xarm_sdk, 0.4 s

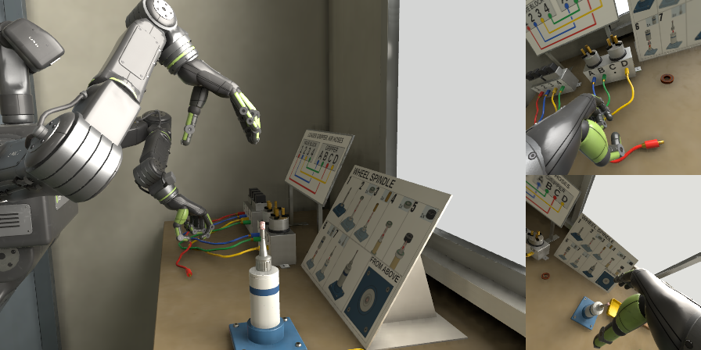R 431 -264 368, 0 0 -100, 100 0 0, 96, tips 15 -12 123, 21 106 124, 4 106 125, -13 107 122, -28 104 102. L 390 107 66, 3 -24 -97, -93 -35 6, 12, tips 18 -27 106, 17 -66 107, 6 -43 74, -10 -40 66, -21 -39 60. Base. Camera 352 -1050 418, 19 97 -15, 98 -20 -3
right.set_servo_cartesian([430.6, -263.6, 368.2, -179.9, 0.0, 89.9])
right.set_gripper_position(850)
right.move_thumb(14.9, -12.0, 123.1)
right.move_index(21.1, 105.6, 124.2)
right.move_middle(3.9, 106.3, 125.3)
right.move_ring(-12.6, 106.7, 121.6)
right.move_little(-28.2, 104.4, 102.2)
left.set_servo_cartesian([389.8, 107.5, 66.2, 176.4, -13.2, -68.6])
left.set_gripper_position(110)
left.move_thumb(17.6, -27.4, 106.1)
left.move_index(17.4, -66.2, 107.5)
left.move_middle(6.3, -43.4, 74.3)
left.move_ring(-9.9, -40.3, 65.7)
left.move_little(-21.3, -38.7, 59.8)
base.move(0.0, 0.0, 0.0)

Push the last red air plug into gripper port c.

right.set_servo_cartesian([430.8, -264.7, 367.6, -179.9, 0.0, 89.9])
left.set_servo_cartesian([367.0, 51.3, 33.7, 179.7, -14.1, -81.3])
left.set_gripper_position(108)
left.move_thumb(17.6, -27.3, 106.1)
left.move_index(16.9, -66.3, 107.7)
left.move_middle(6.3, -43.5, 74.0)
left.move_ring(-9.9, -40.1, 65.5)
left.move_little(-21.4, -39.2, 59.3)
base.move(0.2, 0.0, 0.0)
